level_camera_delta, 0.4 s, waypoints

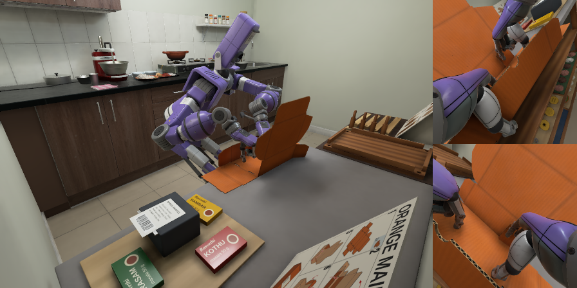R 150 443 784, 19 97 -13, 80 -23 -56, 49, tips 15 3 125, 15 91 125, 6 43 75, -10 40 66. L 210 470 916, 3 99 -16, -17 17 97, 45, tips 15 -8 122, 13 -92 125, 6 -44 69, -10 -41 61. Base. Camera 1238, 0 43 90, 100 0 0

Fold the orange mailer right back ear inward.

R485468508505498508501t500499500i499501500m500500500r500500500 L501512500505500501497t500499500i502504501m500500500r500500500 B500500500
